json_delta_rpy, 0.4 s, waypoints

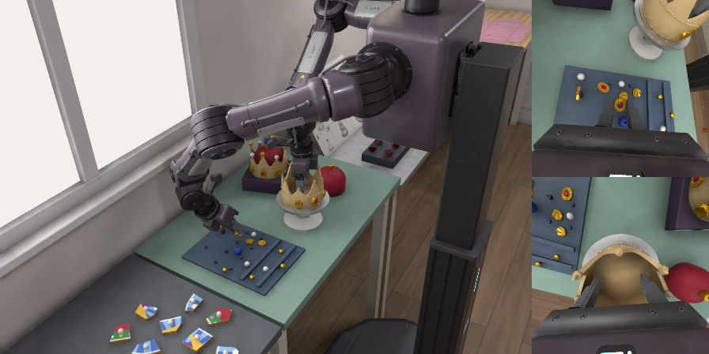R 351 8 120, 0 0 -100, 37 -93 0, 71. L 449 214 67, -23 -53 -82, -97 4 25, 21. Base. Camera -296 1084 966, 49 -68 -54, -83 -56 -5

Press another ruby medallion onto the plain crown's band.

{"right": {"position": {"x": -0.1, "y": 0.2, "z": 0.0}}, "left": {"position": {"x": -32.1, "y": -67.2, "z": 21.9}, "rotation": {"roll": -34.8, "pitch": -1.1, "yaw": -9.5}, "grip": 0.18}, "base": {"forward": -0.5, "left": 0.0, "turn_left": 0.0}}
